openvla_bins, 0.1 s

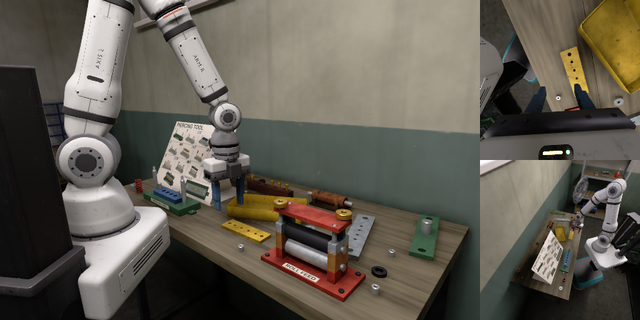R -28 110 774, 4 97 25, 85 -16 49, 56. Base. Camera 402, -5 -97 -25

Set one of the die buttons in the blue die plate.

132 139 118 128 130 129 129 128 128 128
